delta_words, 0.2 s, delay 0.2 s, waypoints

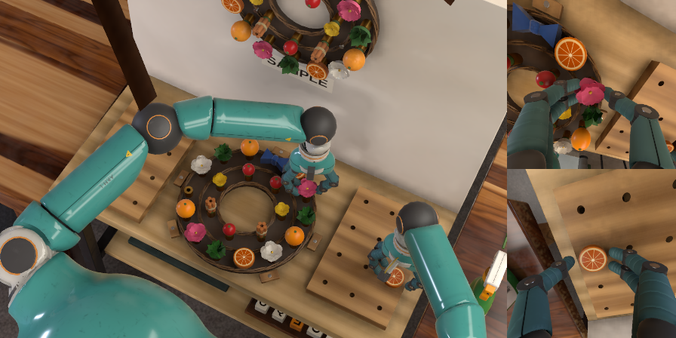R 313 1562 689, 0 100 0, -79 0 61, 50, tips 0 -34 146, 12 33 146, -12 33 147. L 142 1547 882, 0 100 0, 99 0 -14, 29, tips 0 23 145, 12 -23 146, -12 -23 146. Base. Camera 2428, 1 86 51, 100 -2 0

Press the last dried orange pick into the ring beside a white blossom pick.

R down 4 cw 1 close 11t500507500i500495500m500495500 L left 1 down 23 away 1 tipleft 1 close 15t500478491i500517494m500518494 B500500500
